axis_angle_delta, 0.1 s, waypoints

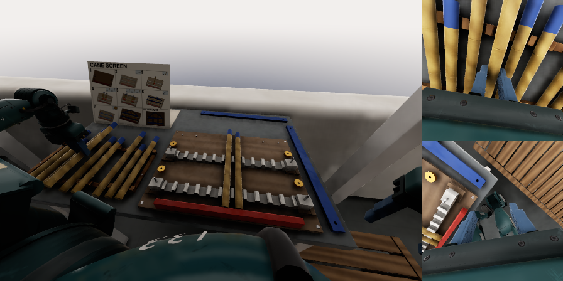R 304 -250 137, 0 1 -100, -41 -91 -1, 61. L 267 618 39, 0 0 -100, 25 -97 0, 20. Base. Head 22 42. Camera 107 31 425, 69 28 -67, 37 -93 0

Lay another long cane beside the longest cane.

right position: 0.0 0.0 0.0
left position: 1.5 -3.7 5.0; rotation: -0.27 0.62 0.74 0.4; gripper: 0.0
base: 0.0 0.0 0.0
head: -0.9 0.0
